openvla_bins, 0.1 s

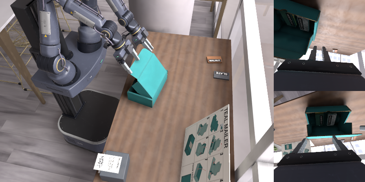R -18 -135 1222, 50 66 55, 37 -74 55, 90. L 79 -244 1380, 63 68 38, 32 -66 68, 18. Base. Camera 1112, -5 -61 -79

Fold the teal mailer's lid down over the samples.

128 128 128 128 128 128 208 132 127 128 126 124 135 42 128 128 128
